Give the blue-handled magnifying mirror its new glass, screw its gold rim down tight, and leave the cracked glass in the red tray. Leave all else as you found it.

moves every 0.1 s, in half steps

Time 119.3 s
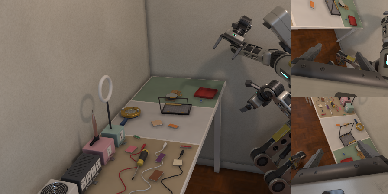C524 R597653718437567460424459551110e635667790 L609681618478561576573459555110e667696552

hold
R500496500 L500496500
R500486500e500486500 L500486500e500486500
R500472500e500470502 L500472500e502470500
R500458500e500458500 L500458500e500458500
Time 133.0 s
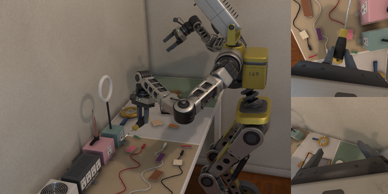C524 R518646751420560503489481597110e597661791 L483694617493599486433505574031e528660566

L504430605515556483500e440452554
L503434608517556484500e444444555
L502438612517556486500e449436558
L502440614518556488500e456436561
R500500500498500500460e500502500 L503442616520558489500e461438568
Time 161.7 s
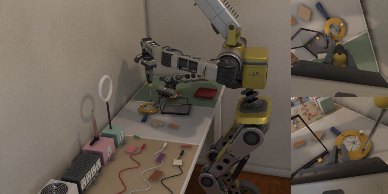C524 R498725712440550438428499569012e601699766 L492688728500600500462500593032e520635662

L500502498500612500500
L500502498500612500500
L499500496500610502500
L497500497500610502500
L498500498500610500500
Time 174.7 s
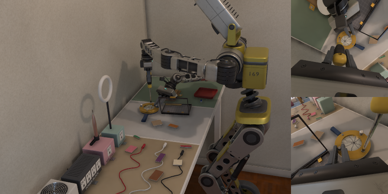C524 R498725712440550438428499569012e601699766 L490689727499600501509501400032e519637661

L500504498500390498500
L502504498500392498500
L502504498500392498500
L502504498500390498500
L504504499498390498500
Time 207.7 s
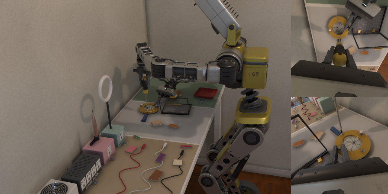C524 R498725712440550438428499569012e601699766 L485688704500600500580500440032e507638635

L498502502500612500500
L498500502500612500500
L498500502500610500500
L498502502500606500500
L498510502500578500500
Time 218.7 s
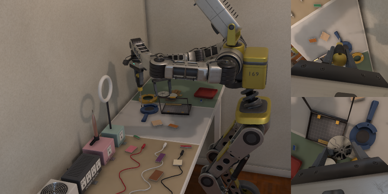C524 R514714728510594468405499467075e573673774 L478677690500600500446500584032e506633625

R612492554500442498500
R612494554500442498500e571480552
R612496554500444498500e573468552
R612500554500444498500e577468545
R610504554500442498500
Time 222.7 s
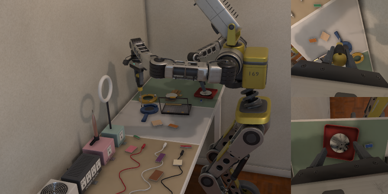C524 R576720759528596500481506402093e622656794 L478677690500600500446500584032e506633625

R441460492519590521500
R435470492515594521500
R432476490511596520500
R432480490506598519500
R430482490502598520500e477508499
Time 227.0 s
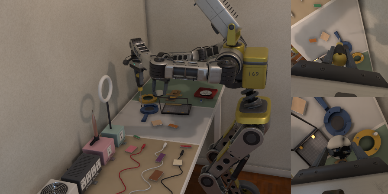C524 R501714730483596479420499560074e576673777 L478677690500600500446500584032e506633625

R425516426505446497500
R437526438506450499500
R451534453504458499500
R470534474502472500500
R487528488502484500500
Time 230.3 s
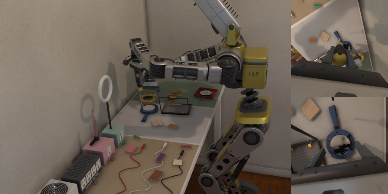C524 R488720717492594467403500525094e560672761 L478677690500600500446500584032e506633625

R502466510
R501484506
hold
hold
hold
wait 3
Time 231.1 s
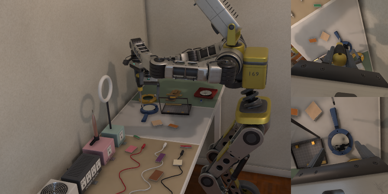C524 R488716719492594467403500525094e560670762 L478677690500600500446500584032e506633625

R503500512493502504460
R508498527483504508460
R517498558472506510460
R524498583466508512478
R527498596462510514500
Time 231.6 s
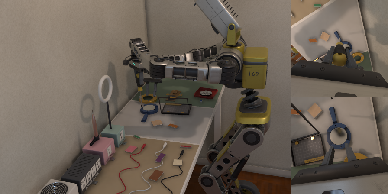C524 R492715730484585451404498529034e571674772 L478677690500600500446500584032e506633625

R528496600462510514500
R528496602464510512500
R527496598464508512500
R525496587466506512500
R522496573469506509500
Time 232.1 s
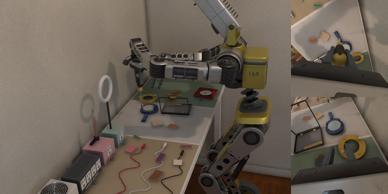C524 R499714757469561427407498538034e586678780 L478677690500600500446500584032e506633625

R514498548477504507500
R507498525485504505500
R502500508492502502500
hold
hold
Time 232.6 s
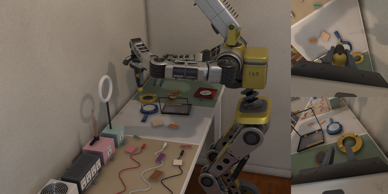C524 R502714764465550421409500541034e587678780 L478677690500600500446500584032e506633625

hold
hold
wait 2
R496514489
R489530478
R485546466500502500500
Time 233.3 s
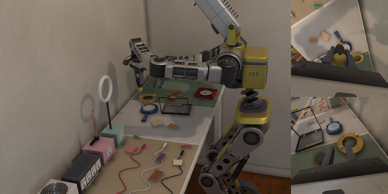C524 R500717761465550421408500540034e586680778 L478677690500600500446500584032e506633625

R484550465
R487542470
R491528479
R493518487
R496512491
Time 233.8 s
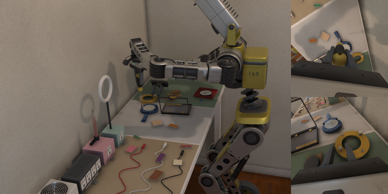C524 R497726754464550421409500541034e583684774 L478677690500600500446500584032e506633625

R497506497
R500504500
R500500500
R500500500500500500466
hold
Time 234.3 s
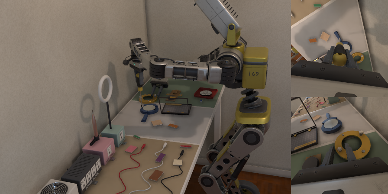C524 R497727754464550421409500541025e583684773 L478677690500600500446500584032e506633625

hold
hold
R500496500
R500484500
R500468500
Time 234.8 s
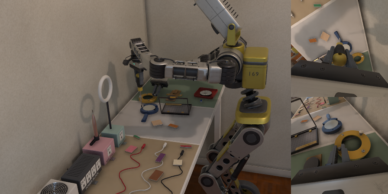C524 R497725754464550421409500541012e583683774 L478677690500600500446500584032e506633625

R502450498500502500500
R500440492500504500500
R501444475500508500500
R500454455498510500500
R502466442498512500500e534514505
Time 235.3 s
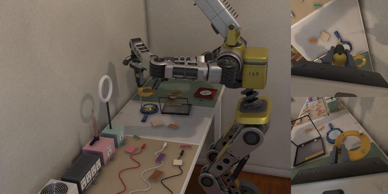C524 R497712748460550423411500546012e590682778 L478677690500600500446500584032e506633625

R503478438500514500500
R505486436500514500500
R504492434498514500500
R502496434498512500500
R502500434500512500500
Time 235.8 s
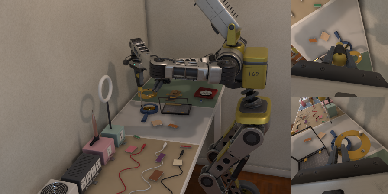C524 R498709729450550429419500558012e596685778 L478677690500600500446500584032e506633625

R502508434500514500500
R503514436500514500500
R503522440500514500500
R503530446500512500500
R501532465500510500500
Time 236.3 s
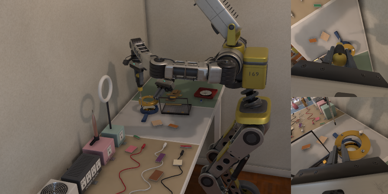C524 R498714713441550436427500568012e597690775 L478677690500600500446500584032e506633625

R501528484500506500500
R501516496
hold
R500502500
hold
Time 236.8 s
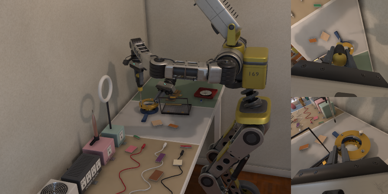C524 R498718712440550438428500569012e598692774 L478677690500600500446500584032e506633625

hold
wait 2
R500512500500504502500
R500524498499506504500
R500524498498504502500
R500516500
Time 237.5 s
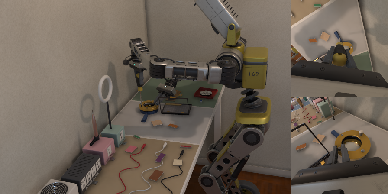C524 R498721712438549439430499571012e599693772 L478677690500600500446500584032e506633625

R500510500
R500508500
hold
R500504500
hold
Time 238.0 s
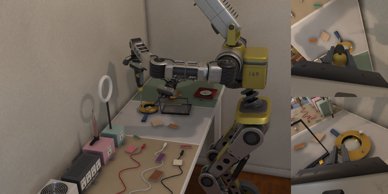C524 R498723712438549439430499571012e599694772 L478677690500600500446500584032e506633625

R500502500
hold
R500502500
hold
hold
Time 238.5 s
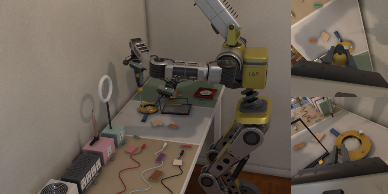C524 R498724712438549439430499571012e599694772 L478677690500600500446500584032e506633625

R500502500
hold
hold
hold
R500502500
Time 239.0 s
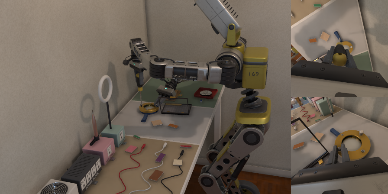C524 R498724712438549439430499571012e599694772 L478677690500600500446500584032e506633625

hold
hold
R500502500
hold
hold
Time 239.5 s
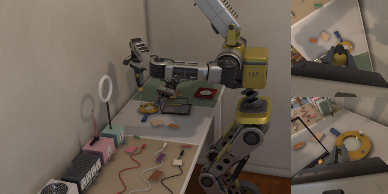C524 R498725712438549439430500571012e599694771 L478677690500600500446500584032e506633625

hold
hold
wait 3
R500506500 L507492515500480500500
R500512500502500500500 L515490534500458500500
R500514500 L525508558500438500500
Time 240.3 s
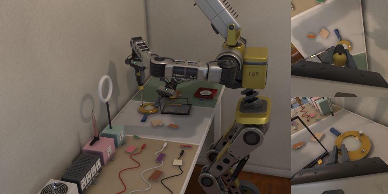C524 R498725712437549439430499571012e599694771 L480676694500600500434500575032e506632628

R500518502503500497500 L529530569500428500500
R500520502503500495500 L524538552500442500500
L512532526502464500500
L502518510502484500500
hold
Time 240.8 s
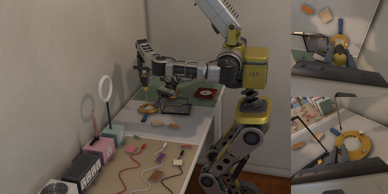C524 R498725712438549439430499571012e599694771 L485683705500600500409500540032e508636637

hold
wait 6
L496500501
hold
hold
hold
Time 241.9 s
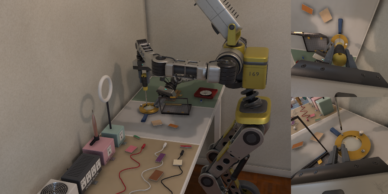C524 R498725712438549439430499571012e599694771 L485683705500600500409500541032e508636637

L498510498
L496520499
L495522497
L495520497
L496522499
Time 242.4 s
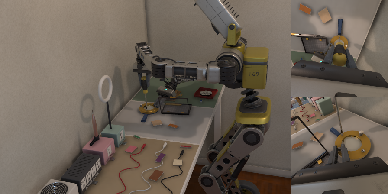C524 R498725712438549439430499571012e599694771 L484688704500600500409500541032e507638636

L498522500500506500500
L498514500500542500500
L498510500500582500500
L498510500500600500500
L498510500500604500500
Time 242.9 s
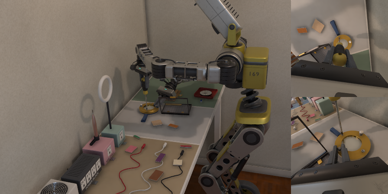C524 R498725712437549439430499571012e599694771 L485689704500600500447500585032e507639636

L498510500500604500500
L500508500500604500500
L500508500500604500500
L498508500500604500500
L498508498500604500500
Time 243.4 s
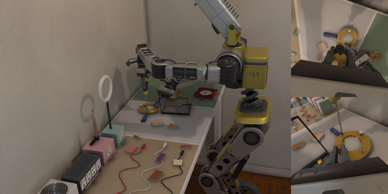C524 R498725712438549439430499571012e599694771 L485690704500600500540500591032e507639636

L498508498500604500500
L498508498500602500500
L498508498498602500500
L498508498498604500500
L498508498500604500500
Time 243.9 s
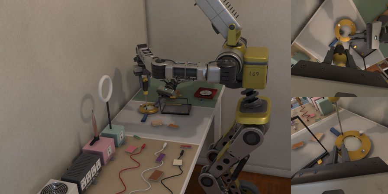C524 R498725712437549439430499571012e599694771 L485690704500600500598500519032e507639635

L496508499500604498500
L496508499498604500500
L498508500498604500500
L496508499500604500500
L496508499500604500500
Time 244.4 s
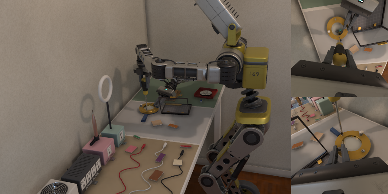C524 R498725712437549439430499571012e599694771 L484690704500600501571500430032e507639635

L496508499500604500500
L496508501498604500500
L496508501498604500500
L496508501500604500500
L496508501500602500500
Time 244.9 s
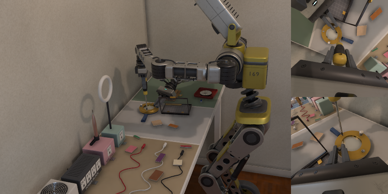C524 R498725712438549439430499571012e599694771 L484690704500600500492500400032e507639636

L498508500500602500500
L498508500500596500500
L498508500500562500500
hold
hold
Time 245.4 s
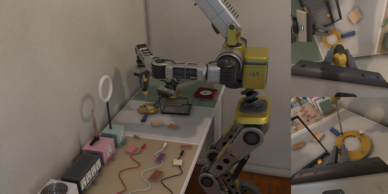C524 R498725712437549439430499571012e599694771 L484690704500600500433500426032e507639636

hold
L498498500
L498490500500494500500
L498488500500454500500
L498494500500412500500
L498500500500394500500
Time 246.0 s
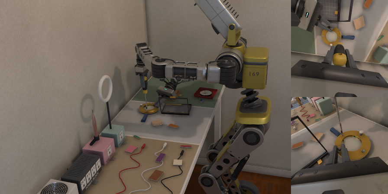C524 R498725712438549439430499571012e599694771 L484688704500600500471500404032e507638636

L498502498500390498500
L500502498500388498500
L500502500500388500500
L500502500500390500500
L498500500500390500500
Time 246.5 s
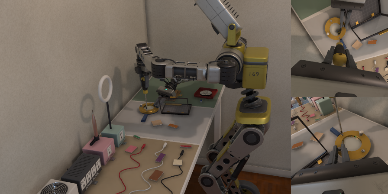C524 R498725712438549439430499571012e599694771 L484688703500600500568500426032e507638636

L500500500500388500500
L500500502500388500500
L498502502500390500500
L498502502500390500500
L500502500500390500500
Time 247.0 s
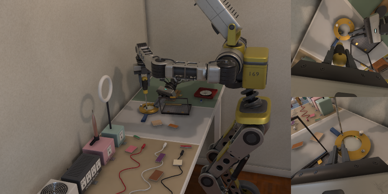C524 R498725712438549439430499571012e599694771 L485688704500600500598500522032e507638636

L500502500500388500500
L498502502500388500500
L498500502500390500500
L498500502500390500500
L498502502500388500500
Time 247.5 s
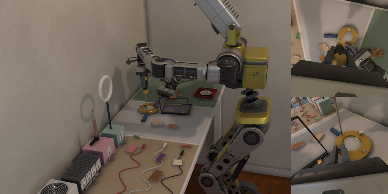C524 R498725712438549439430499571012e599694771 L485688704500600500530500595032e507638636

L497502503500388500500
L496502501500390500500
L498500500500390500500
L498502500500394498500e502492498
L498510500500422498500
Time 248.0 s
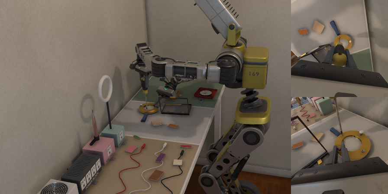C524 R498725712438549439430499571012e599694771 L484688704500600500436500577032e507637636

L498516500500460500500
L498512502500522500500
L500506500500576500500
L500506500500602500500
L500506500500606500500
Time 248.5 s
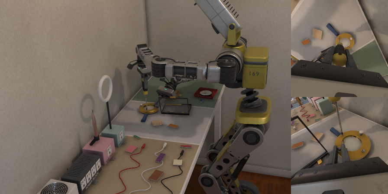C524 R498725712438549439430499571012e599694771 L485690704500600500477500597032e507637636

L498506500500606498500
L500506498500608498500
L500506498500608500500
L500506498500606500500
L498506498500606498500
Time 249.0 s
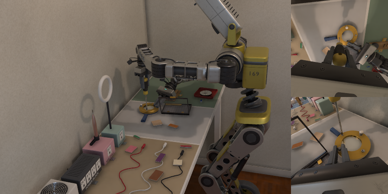C524 R498725712437549439430499571012e599694771 L485690704500600500568500573032e507638636

L498506498500606498500
L498506498500608500500
L500506498500608500500
L498506498500606500500
L498506500498606500500
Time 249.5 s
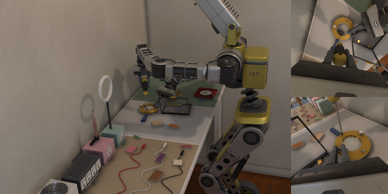C524 R498725712437549439430499571012e599694771 L485690704500600501599500484032e507638635

L498506500498608500500
L498506498500608500500
L496506499500606498500
L496506499498606498500
L498506500498608500500
